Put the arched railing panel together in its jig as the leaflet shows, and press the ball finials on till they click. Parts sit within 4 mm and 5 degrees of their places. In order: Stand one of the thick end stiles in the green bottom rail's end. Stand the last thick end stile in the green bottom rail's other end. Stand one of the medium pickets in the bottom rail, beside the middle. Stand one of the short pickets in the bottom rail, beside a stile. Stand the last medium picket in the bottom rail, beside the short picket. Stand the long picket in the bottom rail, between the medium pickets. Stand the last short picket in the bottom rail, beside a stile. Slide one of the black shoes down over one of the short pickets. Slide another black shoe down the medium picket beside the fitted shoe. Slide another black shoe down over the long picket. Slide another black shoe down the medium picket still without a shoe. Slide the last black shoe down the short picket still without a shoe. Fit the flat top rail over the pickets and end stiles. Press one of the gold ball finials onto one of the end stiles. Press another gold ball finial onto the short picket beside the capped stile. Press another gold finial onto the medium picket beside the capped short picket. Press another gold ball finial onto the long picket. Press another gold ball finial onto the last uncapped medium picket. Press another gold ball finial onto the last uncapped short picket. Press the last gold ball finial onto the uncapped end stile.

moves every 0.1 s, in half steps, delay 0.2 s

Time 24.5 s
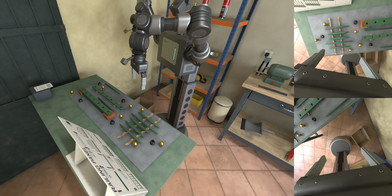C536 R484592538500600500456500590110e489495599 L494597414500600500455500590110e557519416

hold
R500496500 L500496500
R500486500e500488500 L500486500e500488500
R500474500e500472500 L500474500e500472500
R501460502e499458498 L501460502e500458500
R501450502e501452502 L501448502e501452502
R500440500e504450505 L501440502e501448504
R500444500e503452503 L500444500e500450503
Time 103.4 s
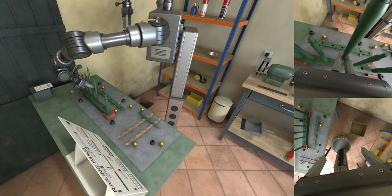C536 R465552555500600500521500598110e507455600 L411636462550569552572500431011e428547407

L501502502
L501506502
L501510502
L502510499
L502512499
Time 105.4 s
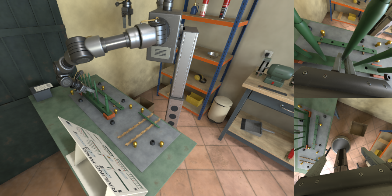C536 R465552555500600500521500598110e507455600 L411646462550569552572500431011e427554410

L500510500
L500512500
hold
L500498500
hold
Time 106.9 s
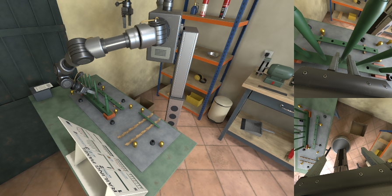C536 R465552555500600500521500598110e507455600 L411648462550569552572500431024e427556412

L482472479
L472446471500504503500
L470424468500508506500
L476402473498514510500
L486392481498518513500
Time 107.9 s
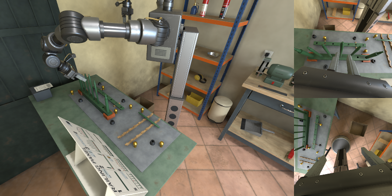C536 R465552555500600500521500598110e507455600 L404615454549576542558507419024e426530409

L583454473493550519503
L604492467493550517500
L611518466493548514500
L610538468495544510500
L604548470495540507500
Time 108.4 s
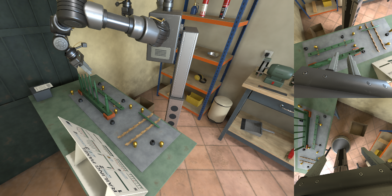C536 R465552555500600500521500598110e507456600 L418601449548585522527509404027e433514401

L601554473495536504500e506538471
L601558473495534504500e503542476
L601560473495532504500
L598562472496532501500
L598562472494530500500
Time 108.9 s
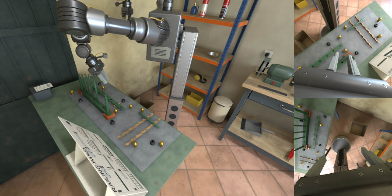C536 R465552555500600500521500598110e507455600 L444613442547588502493506400027e436520393

L597564474496530498500e485564510
L595564475496530498500e482576513
L594564474496530498500
L595564472495530497500
L597564471495530497500
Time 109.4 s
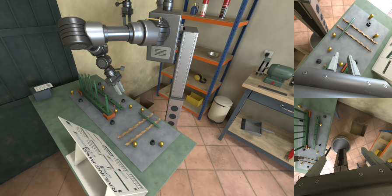C536 R465552555500600500521500598110e507455600 L470630435545588485465502406027e433533394

L597562474496528495500
L597564474496528495500
L592564475495528494500e498614568
L591564473495528494500e508618573
L581558477495524494500
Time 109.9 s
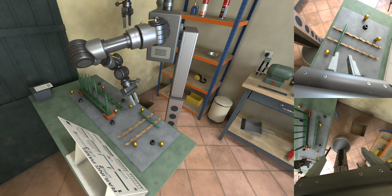C536 R465552555500600500521500598110e507455600 L493646428542586470443500418027e430557405

L569552479496518495500
L548544482497512497500
L528536483
L511522491
hold
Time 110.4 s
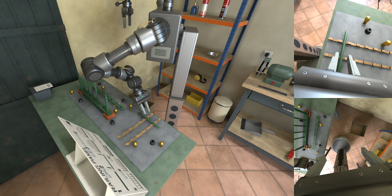C536 R465552555500600500521500598110e507455600 L510659423540583460430500428027e434581418

hold
hold
hold
L500500500
L500502500
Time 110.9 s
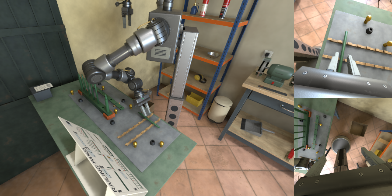C536 R465552555500600500521500598110e507455600 L511661422540583460430500428027e436584417

L503510497
L508520493
L511532488
L514538485
L515538484e534528460
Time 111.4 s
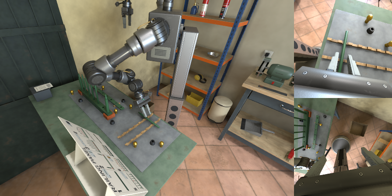C536 R465552555500600500521500598110e507455600 L511664421540583460430500428027e437585417

L512534487e534526463
L509526489e524518473
L508520493e512512489
L505510496e505504493
L502504499
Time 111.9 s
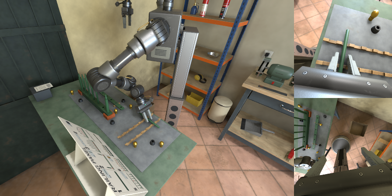C536 R465552555500600500521500598110e507455600 L514672418540583460430500428027e443591410

hold
L500500500500500500473
hold
hold
hold
hold
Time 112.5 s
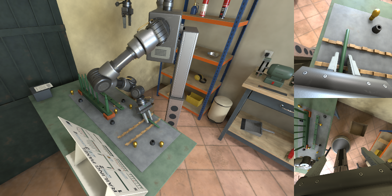C536 R465552555500600500521500598110e507455600 L515673418540583460430500428025e444591409

hold
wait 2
L498480504
L491458508502500499500
L472438514511504498500
L453432520521508497500
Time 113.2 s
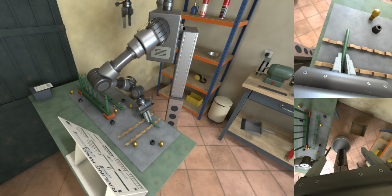C536 R465552555500600500521500598110e507455600 L515672418540583461430500428011e444591409

L435450523536514498500
L423474525544516499500
L416486528550518499500e545418373
L414482535551520501500e556430387
L412470545551520503500
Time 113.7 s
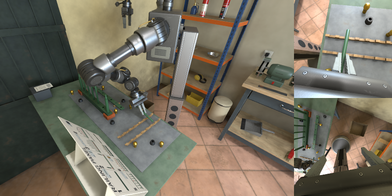C536 R465552556500600500521500598110e507455600 L503659423539589476425515436011e441574396

L413458555551520506500
L416446562549520508500
L417438570548522509500
L419432571548520509500
L422430571546520510500
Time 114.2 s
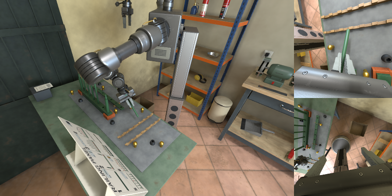C536 R465552555500600500521500598110e507455600 L482651434535593508415535461011e452558375

L422432566546518513500
L419434560549520516500e518466479
L419444544549518516500
L420454530547518517500
L423472509547516520500
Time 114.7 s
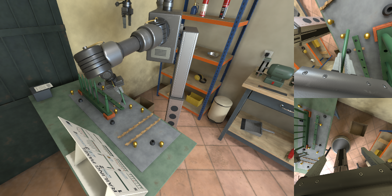C536 R465552555500600500521500598110e507455600 L462635450530587539407536491011e456549369

L423488488548516522500
L427508463547514523500
L428520446545514524500
L436532442540512524500
L447536451533508519500e497516505
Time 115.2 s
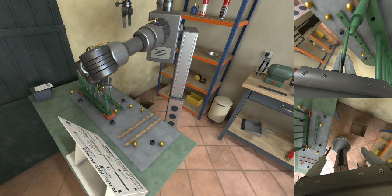C536 R465552555500600500521500598110e507456600 L443629451524571567403518516011e463548363

L468540470519504513500
L487538488508502506500
L499524498
hold
hold
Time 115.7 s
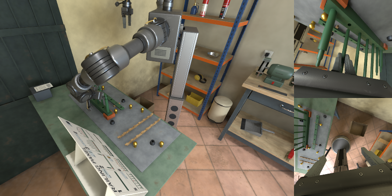C536 R465552555500600500521500598110e507455600 L432638441520556580403500524011e463553364

hold
L500500500
L500502500
L500508503
L500510503
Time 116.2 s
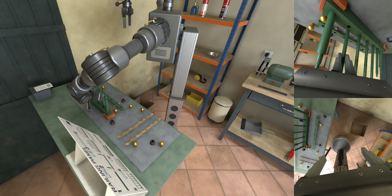C536 R465552555500600500521500598110e507455600 L432639441520556580403500524011e463553365

L500512500
L500510500
L501512502
L501512502
L500512500
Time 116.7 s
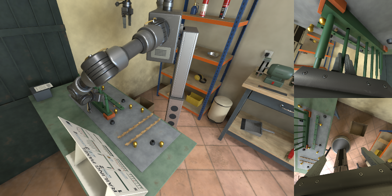C536 R465552555500600500521500598110e507455600 L432642441520556580403500524011e462555365

L500510500
L500510500
L502512499
L502512499
L500512500
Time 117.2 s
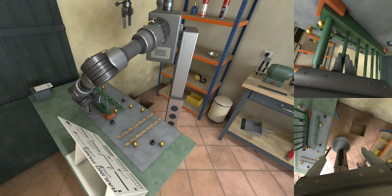C536 R465552555500600500521500598110e507455600 L432645441520556580403500524011e461556366

L500512500
L500512500
L500512500
L500512500
L500512500
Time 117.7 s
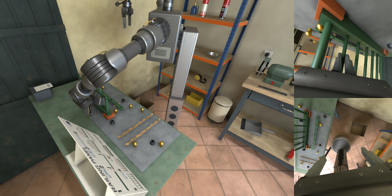C536 R465552555500600500521500598110e507455600 L432648441520556580403500524011e460558368

L500512500
L500512500
L500512500
L500512500
L500498500
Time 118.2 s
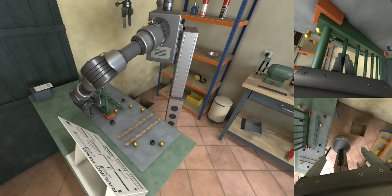C536 R465552555500600500521500598110e507455600 L432651441520556580403500524011e459560369

hold
hold
L500500500
hold
hold
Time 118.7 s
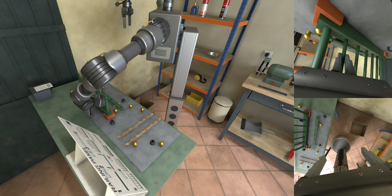C536 R465552555500600500521500598110e507455600 L432651441520557580403500524011e459560369

L500500500500500500513
hold
hold
hold
L502500499
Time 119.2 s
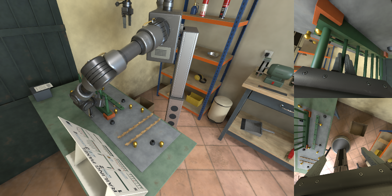C536 R465552555500600500521500598110e507455600 L432651441520556580403500524013e459560369

L499492487
L495480473
L489456457496498495500
L486432448491496489500
L492410454483492480500
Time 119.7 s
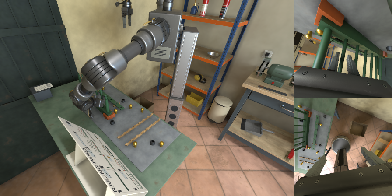C536 R465552555500600500521500598110e507455600 L432650439520556580403500524024e460559368

L498396470475490471500
L505390482467488465500
L514396485461484462500
L531424478460482461500
L550456466457480460500
